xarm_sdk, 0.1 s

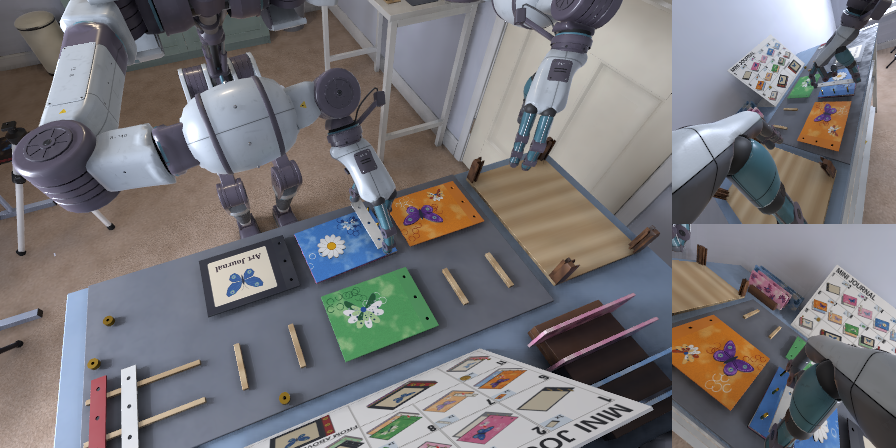R 722 145 857, 0 0 -100, 100 6 0, 80, tips 17 -3 154, 30 52 80, 9 141 153. L 733 490 941, -1 0 -100, -72 69 0, 119, tips 22 14 152, 30 -130 154, 6 -130 154. Base. Camera 1129 -100 1449, -56 23 -80, 41 91 -3
right.set_servo_cartesian([722.4, 144.5, 856.7, 179.8, 0.2, 93.4])
right.set_gripper_position(570)
right.move_thumb(17.3, -3.5, 153.8)
right.move_index(30.3, 52.3, 79.8)
right.move_middle(8.5, 141.2, 153.4)
left.set_servo_cartesian([732.5, 489.8, 941.4, 179.8, -0.2, -133.9])
left.set_gripper_position(850)
left.move_thumb(21.5, 13.6, 151.9)
left.move_index(29.9, -129.6, 153.6)
left.move_middle(5.8, -130.1, 154.5)
base.move(0.0, 0.0, 0.0)

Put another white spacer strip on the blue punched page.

right.set_servo_cartesian([723.1, 150.6, 855.7, 179.8, 0.2, 93.4])
right.set_gripper_position(459)
right.move_thumb(16.4, 11.9, 155.7)
right.move_index(30.3, 51.9, 79.9)
right.move_middle(8.6, 124.2, 156.7)
left.set_servo_cartesian([732.5, 489.9, 941.3, 179.8, -0.2, -133.9])
